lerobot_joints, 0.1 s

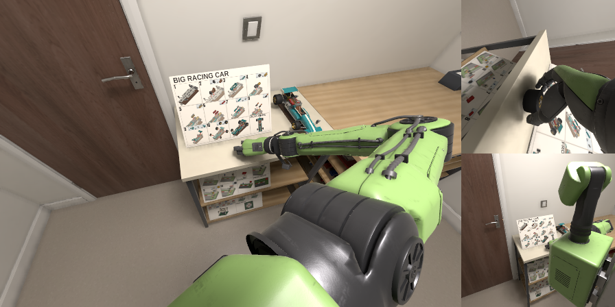R joints -38 80 111 -7 11, 442 -401 27, 61 -35 -71, 49 87 0, 66, tips 15 6 124, 24 87 126, 7 87 125, -10 40 66. Torso joints 657. Base. Head -38 52. Camera 109 -46 606, 49 -38 -79, -61 -79 0
{"j1.pos": -38.5, "j2.pos": 80.3, "j3.pos": 111.4, "j4.pos": -6.7, "j5.pos": 10.8, "grip.pos": 68, "thumb_x.pos": 14.7, "thumb_y.pos": 6.4, "thumb_z.pos": 124.4, "index_x.pos": 23.8, "index_y.pos": 87.3, "index_z.pos": 125.5, "middle_x.pos": 6.7, "middle_y.pos": 87.0, "middle_z.pos": 124.9, "ring_x.pos": -9.9, "ring_y.pos": 40.0, "ring_z.pos": 66.0, "t1.pos": 657.3, "forward.pos": 0.0, "left.pos": 0.0, "turn_left.pos": 0.0, "pan.pos": -37.9, "tilt.pos": 52.1}

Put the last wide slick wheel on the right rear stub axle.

{"j1.pos": -38.5, "j2.pos": 80.3, "j3.pos": 111.3, "j4.pos": -6.7, "j5.pos": 10.8, "grip.pos": 62, "thumb_x.pos": 14.7, "thumb_y.pos": 12.4, "thumb_z.pos": 124.4, "index_x.pos": 23.8, "index_y.pos": 82.3, "index_z.pos": 125.5, "middle_x.pos": 6.6, "middle_y.pos": 82.0, "middle_z.pos": 124.9, "ring_x.pos": -9.9, "ring_y.pos": 40.0, "ring_z.pos": 65.4, "t1.pos": 656.1, "forward.pos": 0.0, "left.pos": 0.0, "turn_left.pos": 0.0, "pan.pos": -37.9, "tilt.pos": 52.1}
